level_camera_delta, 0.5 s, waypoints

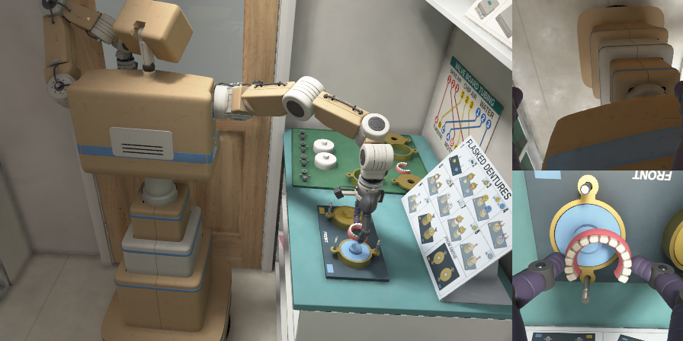R 312 787 867, 0 100 1, 4 -1 100, 53, tips 0 -35 146, 0 35 147. L -426 724 1431, 0 100 0, 100 0 -7, 126, tips 0 75 146, 0 -74 147. Base. Camera 895, 2 57 82, 100 -4 0

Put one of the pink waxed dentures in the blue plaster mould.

R496528487499500500485t500512498i500482496 L500500500500500500500 B500500500
